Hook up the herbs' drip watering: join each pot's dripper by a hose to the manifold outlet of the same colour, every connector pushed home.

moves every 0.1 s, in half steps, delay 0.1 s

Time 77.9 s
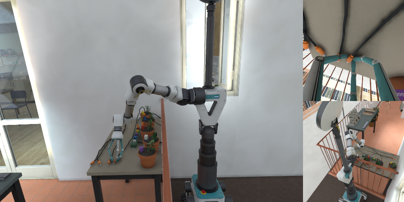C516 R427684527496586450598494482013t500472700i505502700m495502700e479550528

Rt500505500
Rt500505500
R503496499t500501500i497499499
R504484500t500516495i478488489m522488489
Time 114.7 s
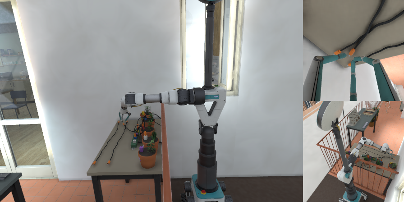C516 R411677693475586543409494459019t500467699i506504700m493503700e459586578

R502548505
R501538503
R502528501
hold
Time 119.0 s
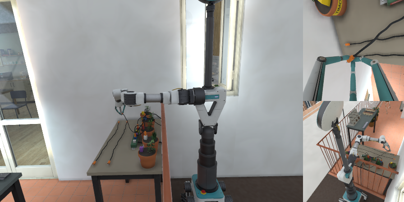C516 R413648677497585552437539433006t500479697i502501700m496501701e461579556

R513450406506470456500
R515458402504470455500
R515462401502472454500e519504438
R518468400500472455500e517508444
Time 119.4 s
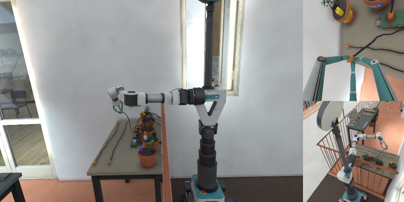C516 R416640662508582556460554426006t500479697i502501700m496501701e465577544

R518472400500472455500e518508444
R519478398498472454500
R520482396498474454500
R522486397496474454500
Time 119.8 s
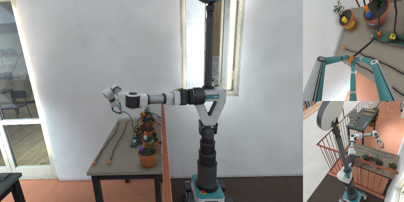C516 R419636646519579558486561422006t500479697i502501700m496501701e469577533

R523490398494474453500
R525494399493474454500
R527498400492476454500
R527504400492476454500
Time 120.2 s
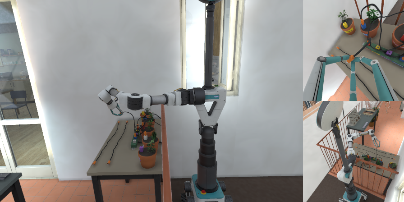C516 R423635629530574560513559420006t500479697i502501700m496501701e473577525

R529506401489478454500
R531512401487478454500
R534514403487478454500
R538520405485478453500
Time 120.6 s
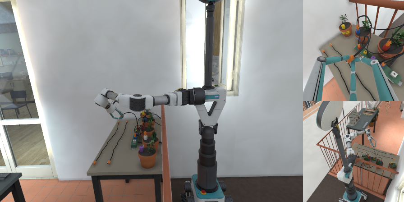C516 R428636613540568561538548421006t500479697i502501700m496501701e478577518

R539524408485480453500
R542530409483482454500
R545536413483482454500
R549542419480482455500
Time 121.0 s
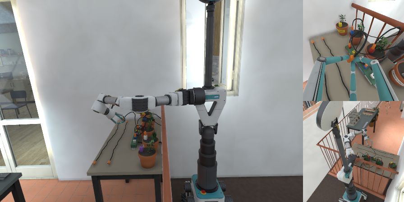C516 R435640598550561561557529423006t500479697i502501700m496501701e481578513

R553548424480484455500
R560556432479486456500
R566564439480488459500e506516492
R569568449483490467500e507518490
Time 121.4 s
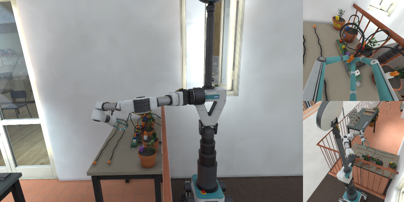C516 R443648585559554560568506427006t500479697i502501700m496501701e484579510

R568568458487492476500e512520486
R556556472492496485500e511522487
R545542482e506520492
R529526492e501514498
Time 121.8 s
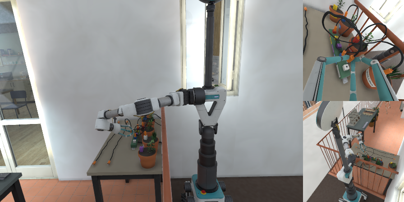C516 R453658579564550559571492430006t500479697i502501700m496501701e486581507

hold
hold
hold
hold
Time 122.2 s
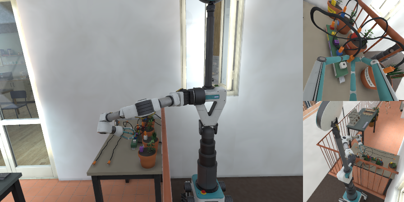C516 R456660578564549559571491430006t500479697i502501700m496501701e487581506

hold
hold
R502496505
R501496507
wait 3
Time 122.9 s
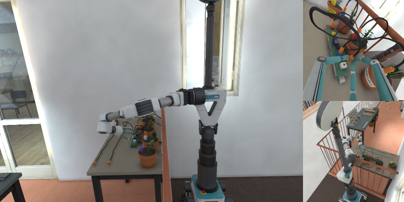C516 R456660578564549559571491430006t500479697i502501700m496501701e487581507

hold
R502508501499498502500
R502516501498498504500
R502524501497498505500
R502526501496500505500
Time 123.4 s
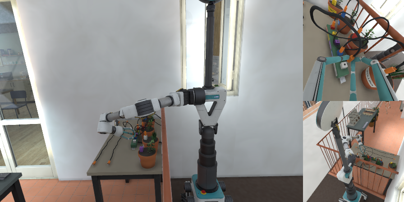C516 R455662578563550559572491431006t500479697i502501700m496501701e487582506

R505524504
R508520506496500503500
R506516505
R505512503
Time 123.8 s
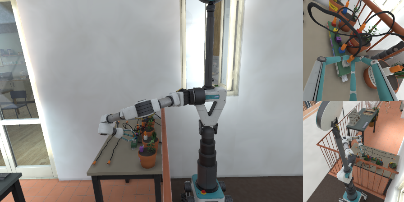C516 R456666579562552558572491431006t500479697i502501700m496501701e486583507

R504512502
R502512501
Rt500530489i458476472m545476470
Rt500534487i454474467m549473465
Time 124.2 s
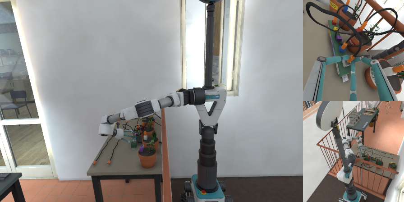C516 R456668579562553558572491431006t500479697i502501700m496501701e486584507

Rt500538484i450471462m553471460
Rt500540482i448470459m555470457
hold
Rt500539483
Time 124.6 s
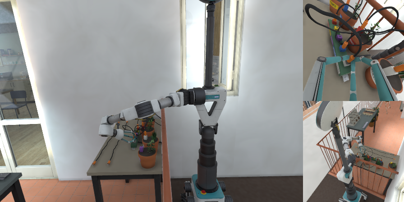C516 R456669579562553558572491431005t500480697i502501700m496501701e486584507

hold
R504500502
R504506502
R504514502
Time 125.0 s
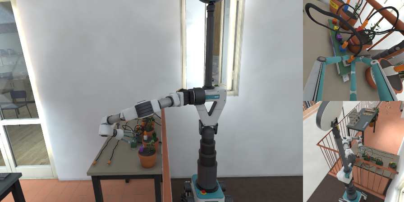C516 R456669579562553558572491431005t500480697i502502700m496501701e486584507

R504520502
R502524501
R502522501
hold
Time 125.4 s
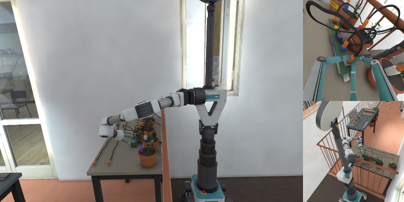C516 R456671579562552559572492431005t500481696i503502700m497502701e486586508

R504506500
R504498500
hold
hold
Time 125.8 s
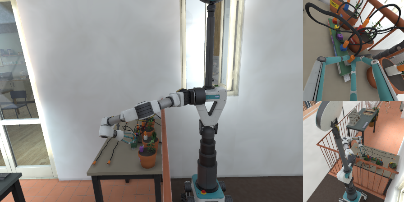C516 R456671579562552558572492431005t500480696i503502700m497502701e486586507

hold
Rt500508497i474485485m528484483
Rt500483500i503501499m497502499
Rt500483500
Rt500481500
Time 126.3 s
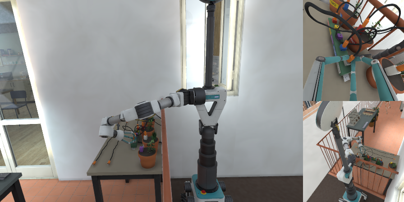C516 R456671578562553558572491431013t500471696i505502699m495502700e486586507

R501496503t500495502
Rt500504502
Rt500508502i499500501
hold
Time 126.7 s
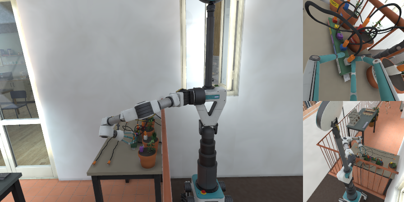C516 R456671579562553558572491431021t500464698i506503699m494504700e486586507

Ri498499501
Rt500499500i499499500
Ri500500499
Rt500498501i500500499
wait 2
R503494499t500499500
R500490496
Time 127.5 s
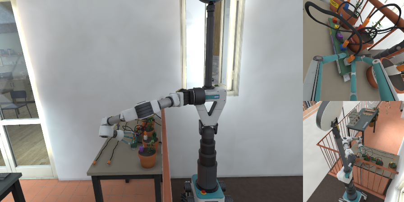C516 R456671579562553558572491431020t500465700i506504700m494504700e486586507

R492478489
R482466482
R464446478497498501500
R451428478494498504500e480472523
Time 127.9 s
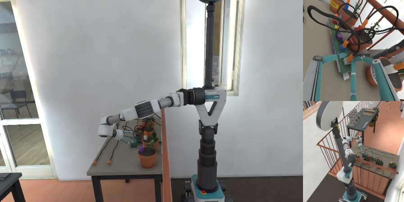C516 R454668576562553558572491431021t500464700i506504700m494504700e486584507

R440410482486494506500e480446528
R435398488477492511500
R434390490467490513500
R436388489461488516500
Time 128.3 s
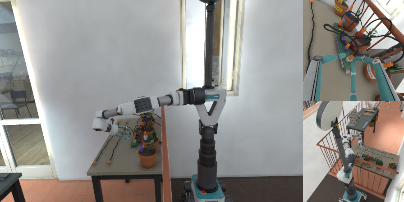C516 R444655573558560555575488434021t500464700i506504700m494504700e484572510

R439390483457486519500
R440392477456484521500
R443396470455484520500
R443402461455484520500
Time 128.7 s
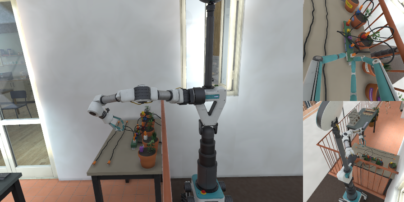C516 R432639569547577543581482444021t500464700i506504700m494504700e486555515

R447412449455484520500
R451424436455484520500
R460444422455484520500e506438543
R466466414455486520500
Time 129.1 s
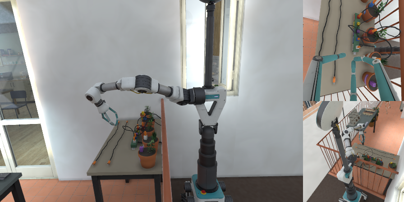C516 R423626559535590525587478457021t500464700i506504700m494504700e488542521

R475494410455486520500
R482520409455486520500
R492548416455484520500
R497568425455484520500
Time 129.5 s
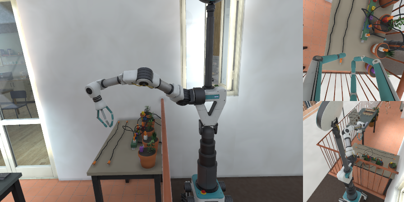C516 R418626543524597504593478469021t500464700i506504700m494504700e491535524

R503586439455484520500
R507598450454486522500
R509606460452486521500
R509612469455486520500
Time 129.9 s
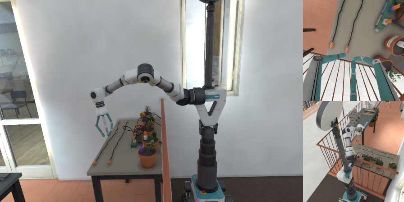C516 R417641531514597481597482483021t500464700i506504700m494504700e490531530

R509620478455486520500
R510624485459488520500e432536585
R509622491465490516500e432556567
R507612495473492514500e436566553
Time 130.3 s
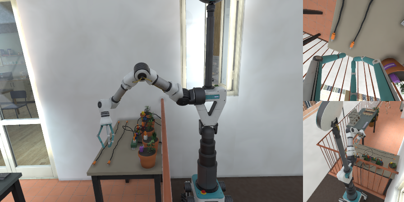C516 R417659525507591459599490494021t500464700i506504700m494504700e481534543

R506588496482494509500
R504562500
R504534502
hold
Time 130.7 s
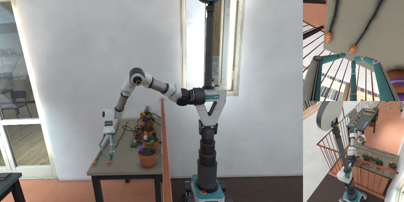C516 R417673524505587450600494498021t500464700i506504700m494504700e475540548

hold
hold
hold
R503514499500504500500
R504530497500506500500
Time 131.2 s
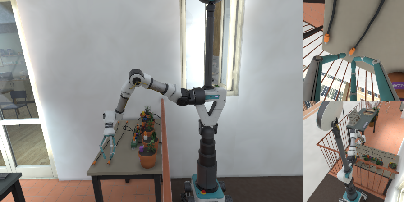C516 R417675524504586450600494498021t500464700i506504700m494504700e475541548

R504544497
R503546499500504500500
R502538501
R502528501
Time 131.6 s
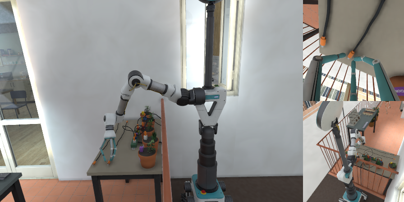C516 R417682524503586450600494495021t500464700i506504700m494504700e472545549

hold
hold
R504502502
hold
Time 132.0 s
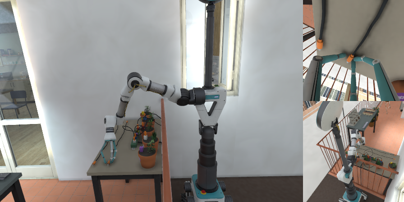C516 R417684524503587450600494495020t500465699i505504700m494504700e471547550

Ri501499500
Rt500499501i501498499
Rt500502500i498498500m503498500
R504500502t500505500i497498500m504498500
hold
Rt500505500
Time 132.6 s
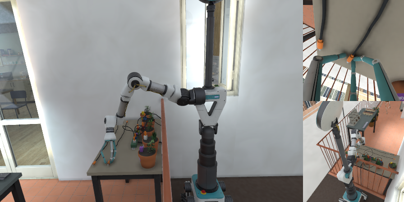C516 R417684524502587450600494495017t500467699i505502700m494503701e471547550

Rt500505500
hold
Rt500505500
Rt500505500
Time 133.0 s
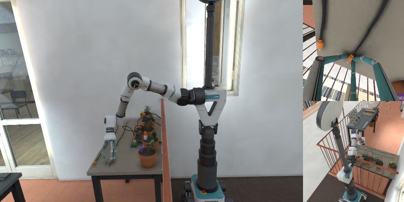C516 R417684524502587450600494495013t500472699i504501700m494502701e471547550

hold
Rt500501500i498500500
R504496502t500516495i479489490m523488489
R505484503t500532488i461479476m541477474
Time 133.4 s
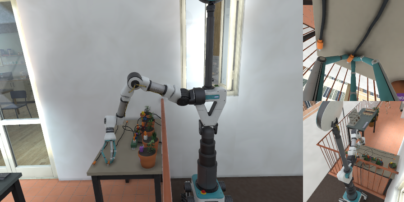C516 R417684524502587450600494495011t500475699i504501700m495502701e471547550

R504468502t500537485i455475468m547474467
R504456502t500528490i462479476m539478475
R504452502
R504464502t500527490
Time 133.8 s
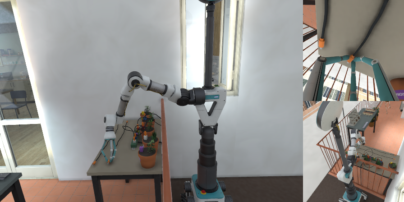C516 R417680524503587450600494495006t500479697i503501699m497501700e474543549

hold
hold
R502494501
hold
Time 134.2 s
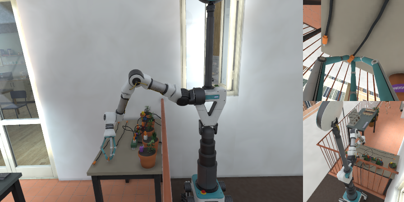C516 R417677524503587450600494495006t500479697i503501699m497501700e474542548

hold
hold
R504488502504500500500
R504478500510500498500
R506458496519502494500
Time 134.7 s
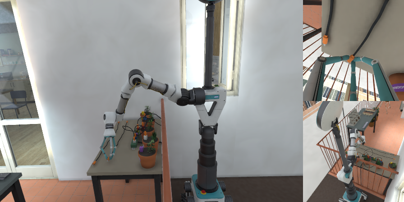C516 R417676524503587452600494495006t500479697i503501699m497501700e475541547

R508442493529502490500
R513426491539502488500
R519416489546502487500t500529489i460478473m541477472
R529414487549502486500t500533487i455475469m546474468
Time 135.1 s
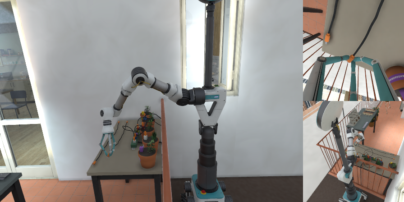C516 R419666523508595468599489492006t500479697i503501699m497501700e484537533

R537416485551504487500t500537484i451473464m550472463
R546420483553504488500t500539482i449471461m551471460
R552424481553504488500t500539483
R560430483553504488500
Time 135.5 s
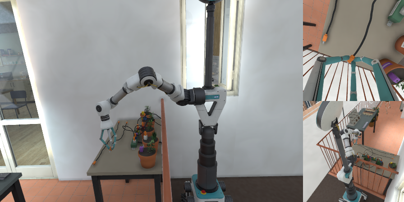C516 R425654522514599496598486486005t500480697i503502699m497502700e498537515

R564438483553504488500
R570446481554504489500
R575452479554504491500
R579458479554502491500
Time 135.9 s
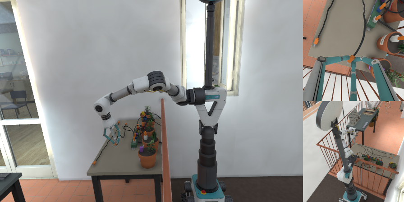C516 R436645521519595524597485480005t500480697i503502699m497502700e510543501

R581464480553502492500
R584470479553502492500
R586476480553502492500e555568447
R588482479555502493500e555572451
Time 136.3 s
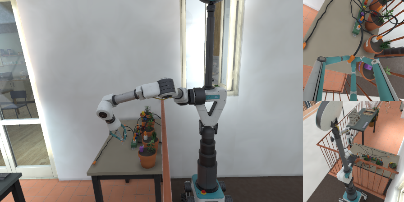C516 R449639519523584550596488475005t500480697i503502699m497502700e522553490

R590488480554502495500
R592496481553502497500
R592504481551500496500
R589512482546500496500
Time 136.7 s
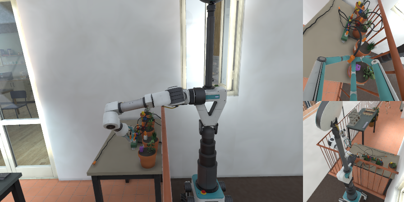C516 R463637517525565572596494472005t500480697i503502699m497502700e533564483

R583518485539500497500t500535486i452472465m548472464
R570520490528500498500t500527490i460477474m541477473
R552518494516500499500t500526491i462478476m539478475
R532512498
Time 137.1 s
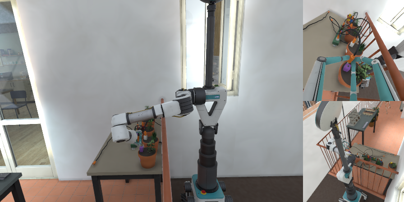C516 R475639515525551582596498472006t500480697i503502699m497502700e542573479

Rt500526491
hold
hold
hold
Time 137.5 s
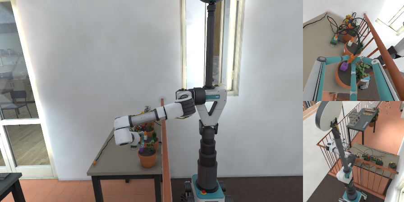C516 R477640515526550583596498471006t500480697i503502699m497502700e543574479

R502508501504500500500
R500518500508500497500
R498526499511502496500
R498528499511502496500e468538502
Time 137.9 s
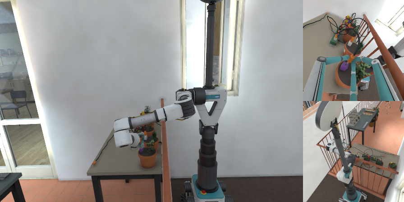C516 R476643515526547584596498471006t500480697i503502699m497502700e542578479

R501526503e472530502
R505520507504500500500
R505516507
R504512506
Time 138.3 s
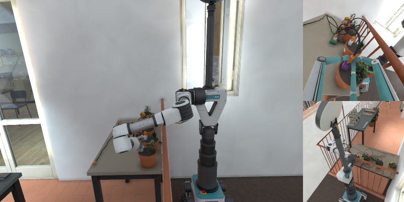C516 R476646515527544586596498471006t500480697i503502699m497502700e540581479

R503512504
R502512501
hold
Rt500530489i457476471m543475471
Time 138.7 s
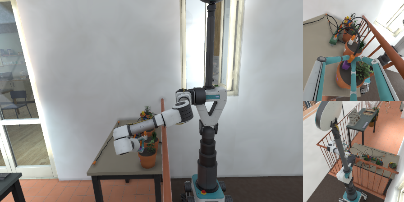C516 R476648515527544586596499471006t500480697i504502699m497502700e540582479

Rt500535486i453473466m547473465
Rt500539483i449471461m551470460
hold
hold
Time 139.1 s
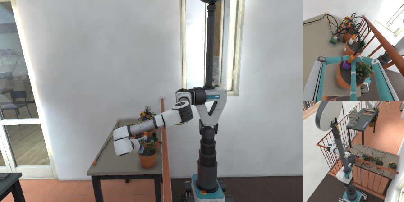C516 R476649515527544586596499471005t500480697i503502699m497502700e540583479

hold
R503508504
R503516504
R503522504
R502526501t500538484
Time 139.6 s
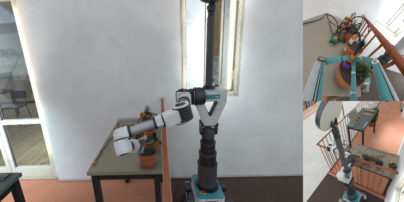C516 R476650516527544586596499471005t500480697i504501699m498502699e539584479

R502524501m550471461
Rt500538483
R502506501
R499500502
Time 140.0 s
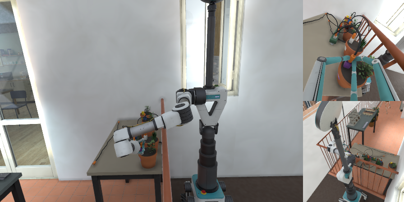C516 R477651515527543586595500470006t500482696i505503700m500503699e539585479

R496498503
Rt500536485
hold
hold
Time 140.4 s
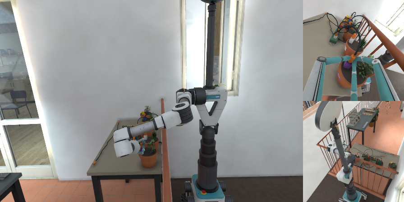C516 R476651515527544586596499470005t500482696i505503700m499503699e539585479

hold
Rt500485500i501500499m495500500
Rt500484500i501500500
Rt500483500i500501500
